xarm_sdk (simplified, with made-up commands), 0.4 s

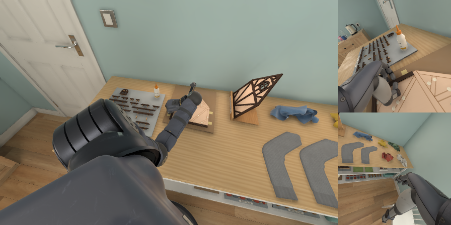R 324 -487 409, 0 0 -100, 100 0 0, 96, tips 15 -12 123, 21 106 124, 4 106 125, -13 107 122, -28 104 102. L 435 504 13, 14 19 -97, 65 -76 -5, 2, tips 18 -34 106, 18 -57 108, 7 -44 68, -10 -41 61, -21 -41 55. Base. Head 55 50. Camera 94 62 653, 37 52 -77, 82 -58 0
right.set_servo_cartesian([324.1, -487.3, 409.0, -180.0, 0.0, 90.0])
right.set_gripper_position(850)
right.move_thumb(14.9, -12.0, 123.1)
right.move_index(21.1, 105.6, 124.2)
right.move_middle(3.9, 106.3, 125.3)
right.move_ring(-12.6, 106.7, 121.6)
right.move_little(-28.2, 104.4, 102.2)
left.set_servo_cartesian([435.1, 503.8, 12.8, -177.0, -13.5, 40.0])
left.set_gripper_position(15)
left.move_thumb(18.2, -33.8, 106.4)
left.move_index(18.4, -56.8, 108.3)
left.move_middle(6.7, -44.2, 68.1)
left.move_ring(-9.7, -41.3, 60.8)
left.move_little(-21.3, -40.5, 54.7)
base.move(0.0, 0.0, 0.0)
head.move(54.8, 50.1)

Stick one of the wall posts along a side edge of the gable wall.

right.set_servo_cartesian([324.4, -487.2, 409.0, -180.0, 0.0, 90.0])
left.set_servo_cartesian([435.0, 503.8, 13.0, -177.0, -13.4, 40.0])
left.set_gripper_position(58)
left.move_thumb(18.2, -30.2, 106.2)
left.move_index(18.4, -59.8, 108.3)
left.move_middle(6.6, -44.3, 68.0)
left.move_ring(-9.8, -41.0, 61.4)
left.move_little(-21.0, -40.5, 54.5)
head.move(54.7, 50.0)
